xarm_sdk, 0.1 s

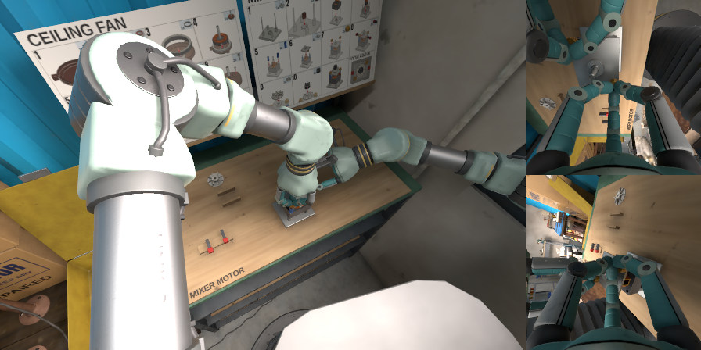R 528 -45 135, 15 85 -50, -10 -49 -87, 0, tips 0 -9 146, 7 2 146, -7 2 146. L 464 2 140, 1 0 -100, -74 -67 0, 3, tips 0 9 146, 7 -5 145, -9 -4 147. Base. Camera 186 145 683, 56 -13 -82, -24 -97 -1
right.set_servo_cartesian([528.2, -45.4, 135.4, -119.9, 0.7, -10.2])
right.set_gripper_position(0)
right.move_thumb(0.0, -8.5, 146.5)
right.move_index(7.4, 1.8, 145.7)
right.move_middle(-6.9, 1.8, 146.0)
left.set_servo_cartesian([464.5, 1.7, 140.2, -179.7, -0.2, -47.9])
left.set_gripper_position(18)
left.move_thumb(0.0, 9.5, 146.4)
left.move_index(7.2, -4.6, 145.3)
left.move_middle(-9.5, -4.5, 146.8)
base.move(0.0, 0.0, 0.0)

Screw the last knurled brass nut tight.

right.set_servo_cartesian([527.6, -45.3, 131.0, -120.1, 1.0, -10.1])
right.move_thumb(0.0, -4.2, 144.3)
right.move_index(4.2, 2.7, 144.6)
right.move_middle(-2.3, 2.6, 144.3)
left.set_servo_cartesian([463.9, 2.0, 131.9, -180.0, 0.3, -78.9])
left.set_gripper_position(17)
left.move_thumb(0.0, 9.9, 146.5)
left.move_index(9.2, -4.7, 147.2)
left.move_middle(-8.3, -4.8, 146.6)
base.move(0.1, 0.0, 0.0)
